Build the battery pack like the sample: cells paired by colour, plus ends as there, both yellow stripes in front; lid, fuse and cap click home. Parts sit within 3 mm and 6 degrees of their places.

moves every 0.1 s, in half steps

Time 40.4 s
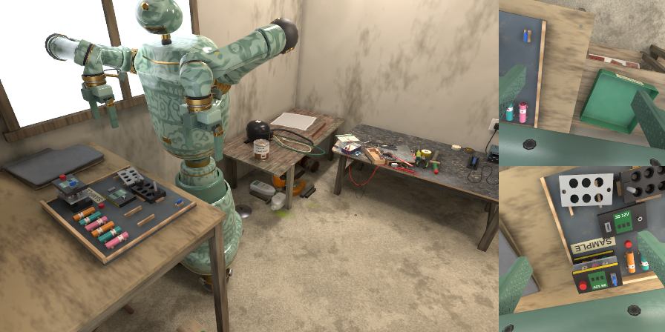C531 R378602485500600500577499437110e327550536 L467605432501600500577499436110e522535477

hold
B500502503
B501506510
L502500501 B503512521
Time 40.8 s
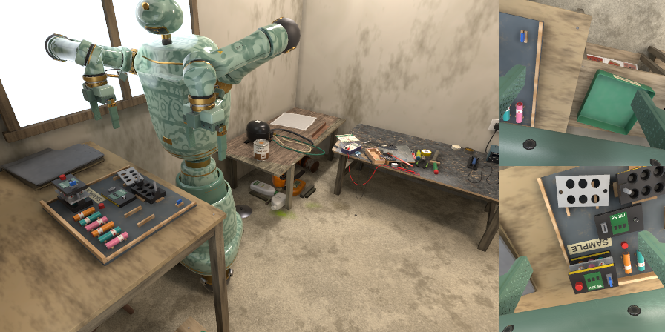C531 R380602482501600499579499438110e328550534 L471605432501600500578499437110e524535477

B504518531
R503500499 B505525542
B506530550
B507535558
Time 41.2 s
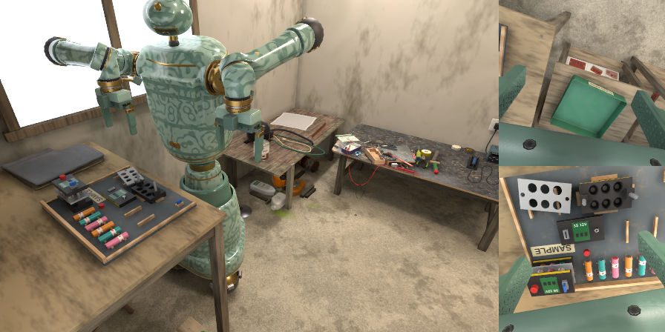C531 R400602467501600500586499449110e339550514 L496605429501600500586499448110e541535480

B507539565
B507541570
B508544575
B508546578
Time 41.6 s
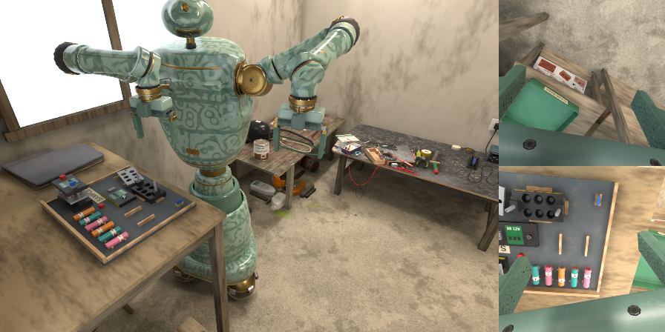C531 R436602448501600500595499469110e365550482 L538605432501600500595499468110e569535491

B508548581
B508547579
B508547578
B507545575
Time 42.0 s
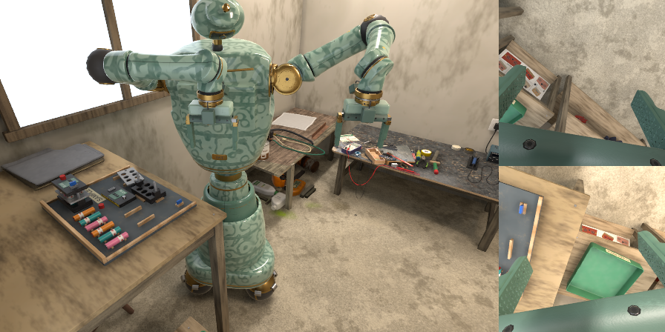C531 R479602437501600500600499492110e403550453 L582605446500600500600500491110e599535511

B507543572
R501498503 B507539566
B507535560
B506530551
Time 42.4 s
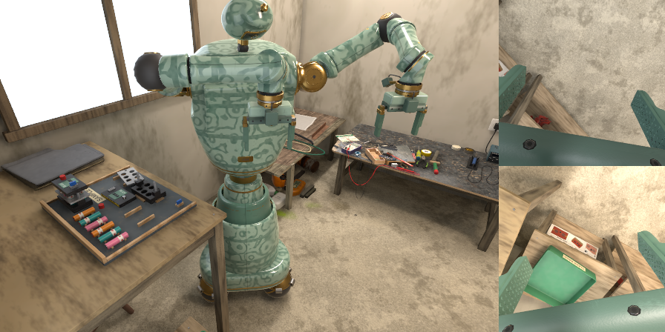C531 R516602436500600500599500512110e439550436 L615605464500600500599500511110e619535532

B505525543
B504520534
B503514524
B502508513
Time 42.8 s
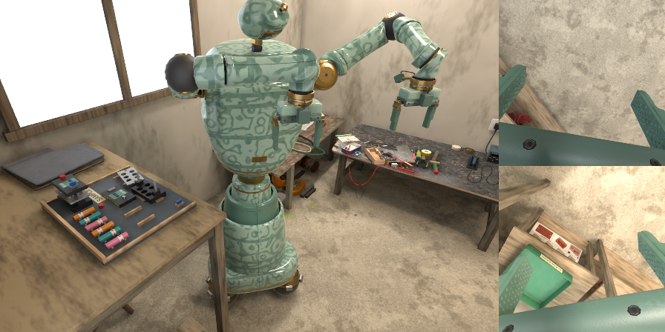C531 R532602438500600500598500520110e459550431 L629606475500600500598500519110e628535545

hold
hold
hold
hold
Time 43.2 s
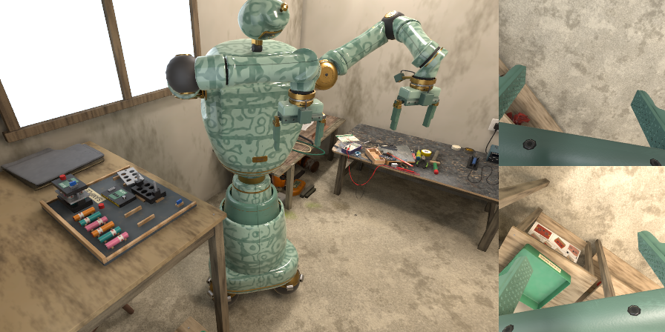C531 R533602438501600500598499521110e461550430 L629605475500600501598500520110e629535546

hold
R482506498498504499500
R458514493496508501460
R430522489493512502460
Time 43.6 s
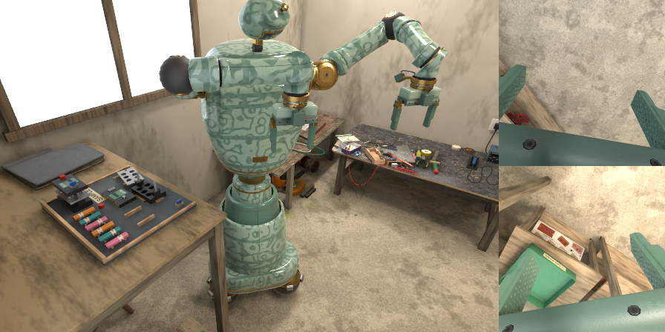C531 R527604437500600498599500517080e457551429 L629605476500600501598500520110e629535546

R410530486493516502460
R400532483491518503460
R398534483491520503471
R398534485491520503500
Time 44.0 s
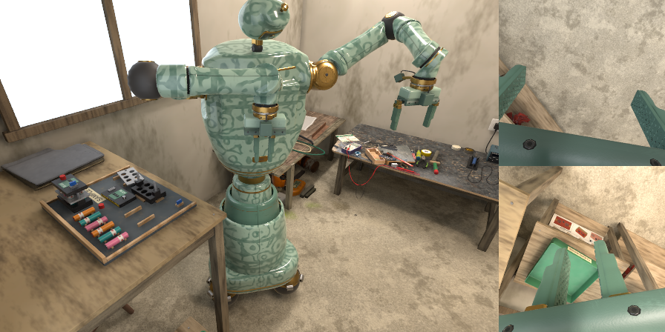C531 R506612433498600491600502503027e438553428 L629605476500600500598500520110e629535546

R398534485491518503500
R398532483491518503500e411522518
R397534482491520503500
R396534484491520503500
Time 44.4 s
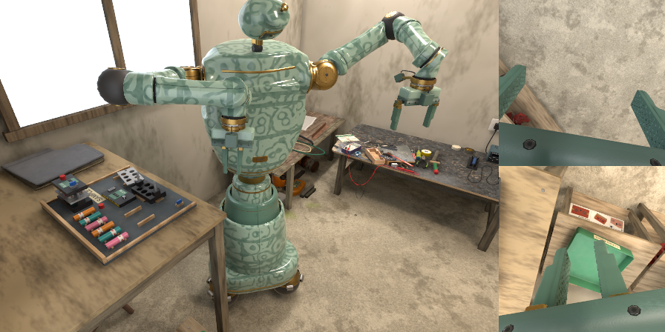C531 R484620429495599484599503489027e417558432 L629605475500600500598500520110e629535546

R398532485492518504500
R398532485492518506500
R398534483490520505500
R398534483489520503500
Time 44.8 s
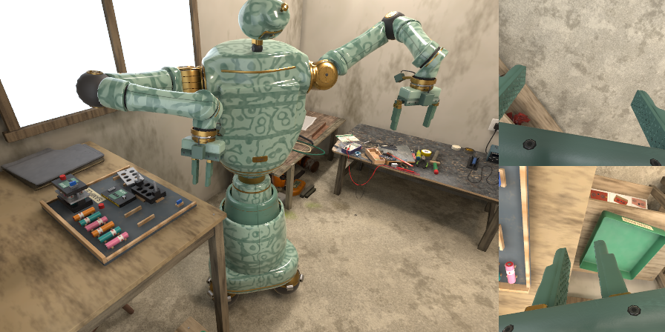C531 R462627425490597479597504475027e398562442 L629605475500600500598500520110e629535546

R398534485491520503500
R396534484490520505500
R397532482490518505500
R397534482491518503500
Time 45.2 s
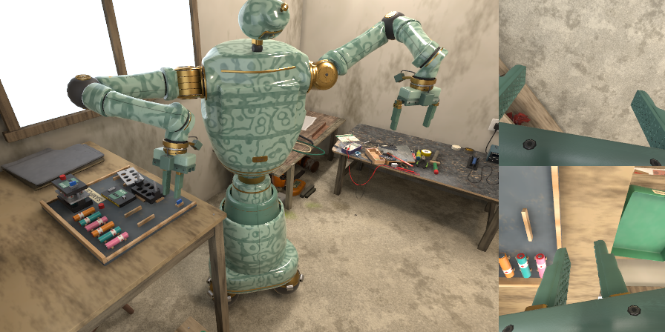C531 R440634422485595474592504461027e383568457 L629605475500600500598500520110e629535546

R394534484491520503500
R394534484490520505500
R397532482488518505500
R397534482491518503500
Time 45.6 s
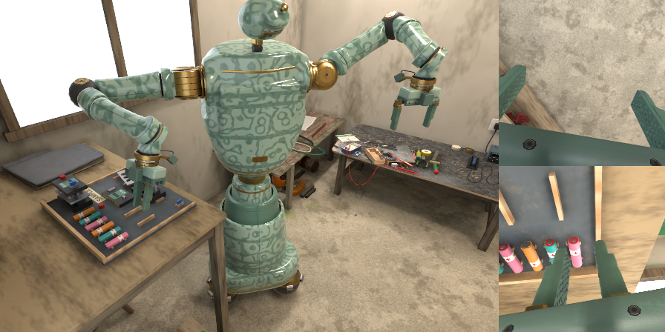C531 R418642418480593469585502448027e373575474 L629605476500600500598500520110e629535546

R400534483491518503500
R412538487491516503500
R428540488492514504500
R458536493495508503500
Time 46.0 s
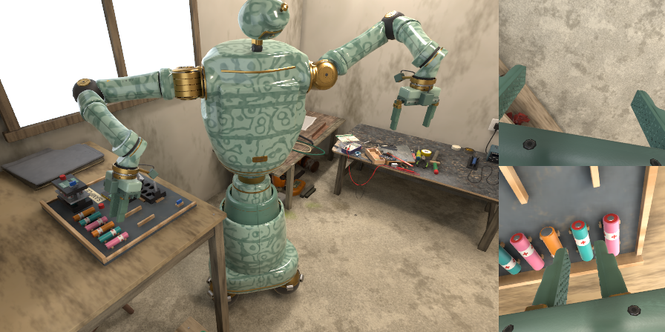C531 R402649415475591467580500439027e370578484 L629605476500600500598500520110e629535546

R484528497
R496516499
hold
hold
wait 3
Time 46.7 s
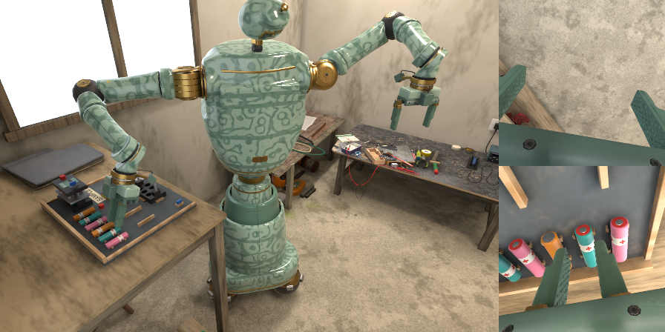C531 R400653415474591467579500439027e370578484 L629605476500600501598500520110e629535546

R500498500
hold
R500498500
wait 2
R503508499
R505518497497502501500
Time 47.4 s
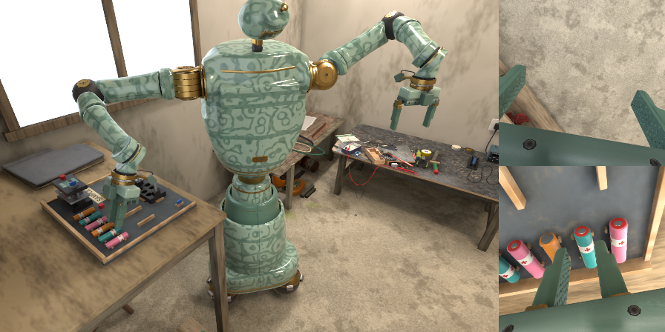C531 R401654414474591466579500438027e370578484 L629605476500600501598500520110e629535546

R505524497
R503526499
R501520498
R500514500
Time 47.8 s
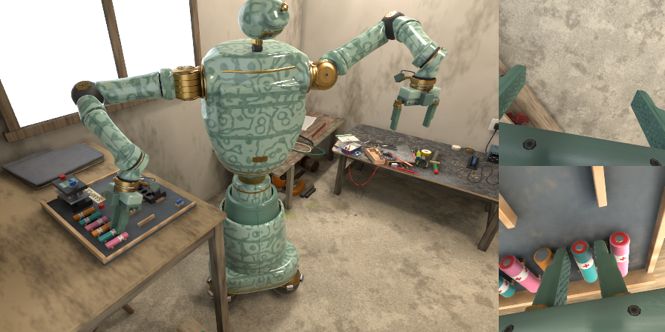C531 R401659414473590466578500438027e371578480 L629605476500600501598500520110e629535546

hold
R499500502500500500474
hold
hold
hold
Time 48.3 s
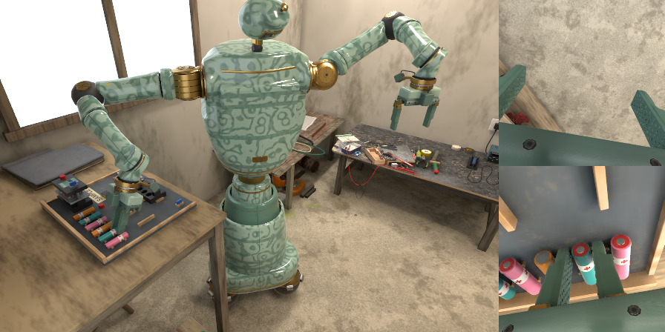C531 R401660414473590466578500438017e371578480 L629605476500600501598500520110e629535546

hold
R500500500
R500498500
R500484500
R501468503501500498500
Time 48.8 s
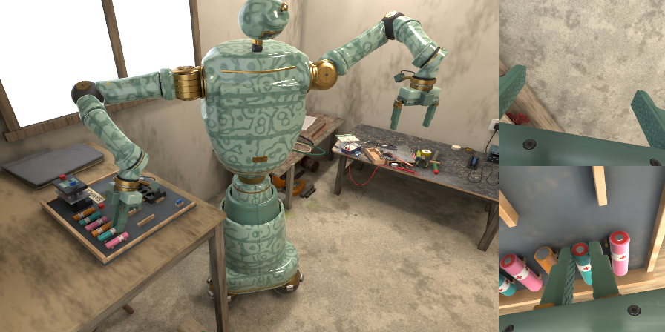C531 R401657414474590466578500438017e371578480 L629605475500600501598500520110e629535546

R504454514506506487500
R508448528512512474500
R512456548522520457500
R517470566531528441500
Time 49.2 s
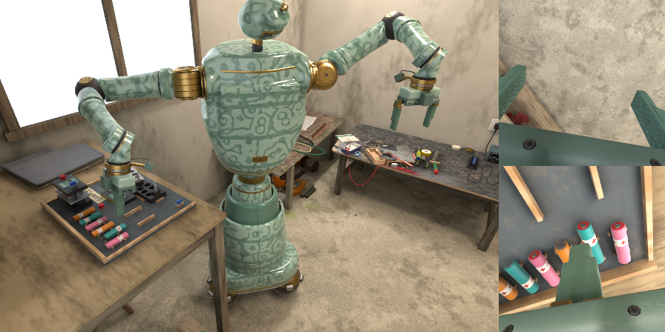C531 R403649420489597476572492431000e369578490 L629605476500600501598500520110e629535546

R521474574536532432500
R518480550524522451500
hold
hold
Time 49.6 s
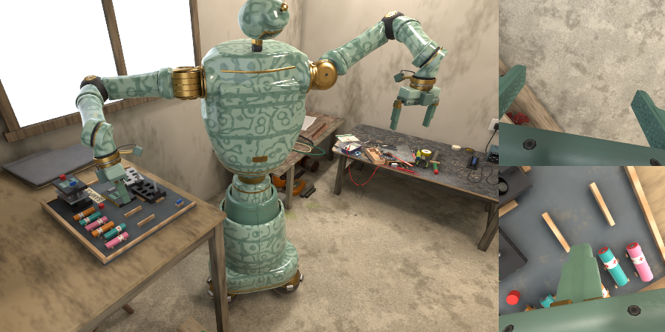C531 R406645430519598492556483419000e368579500 L629605476500600500598500520110e629535546

R501500498499498502500
R496502492494494513500
R495506482486488525527
R494508467479478542500
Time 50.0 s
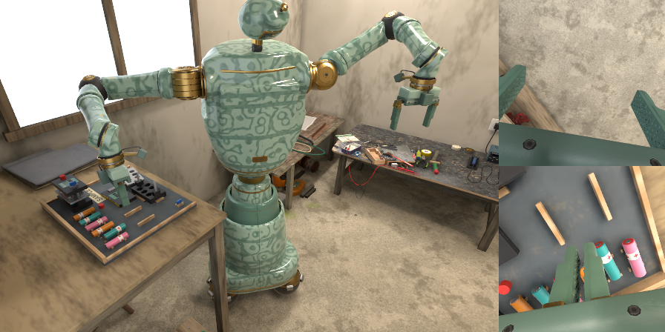C531 R405646428510599488562484423006e368578498 L629605476500600500598499520110e629535546

R492510453472470556500
R492518453473470554500
R493524462476476543500
R496526480483486526500
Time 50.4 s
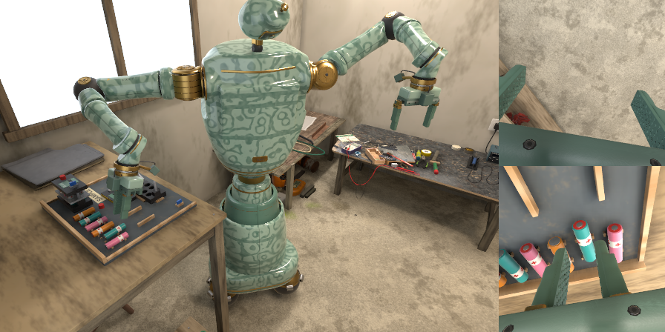C531 R404649419479593469579497439027e369577488 L629605475500600501598499520110e629535546

R498524493492494512500
R500514500
hold
hold
hold
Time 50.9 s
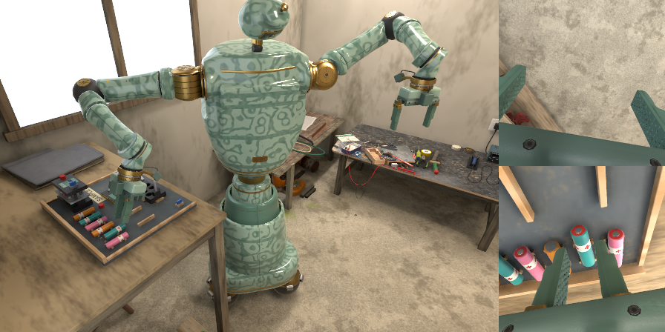C531 R404653418475590465581499441027e370577485 L629605476500600501598499520110e629535546

R498510499
R498522499
R498526499
R500524500
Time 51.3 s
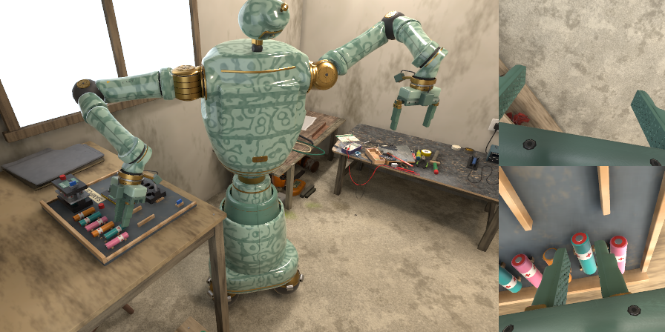C531 R403657418475590465581500441027e370578483 L629605475500600501598500520110e629535546

R500520500
R500514500
hold
R500500500500500500473
